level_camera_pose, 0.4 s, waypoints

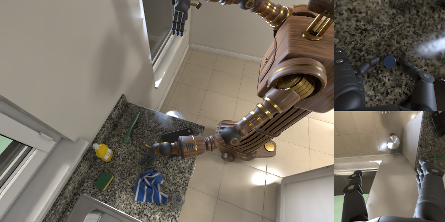R 62 548 880, 0 100 0, -36 0 -93, 126, tips 0 -75 145, 23 74 147, 0 74 147, -23 74 147. L -157 1039 307, -50 84 22, 39 -1 92, 47, tips 0 33 145, 23 -99 132, 0 -31 146, -23 -100 131. Camera 1971, -4 86 50, 100 4 0
R516637470500600500464500407126t500500500i500500500m500500500r500500500 L461760327450584522539499592047t500500500i500500500m500500500r500500500

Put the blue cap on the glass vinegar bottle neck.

L461760327450584522539499592032t500492500i500496497m500508500r500497498
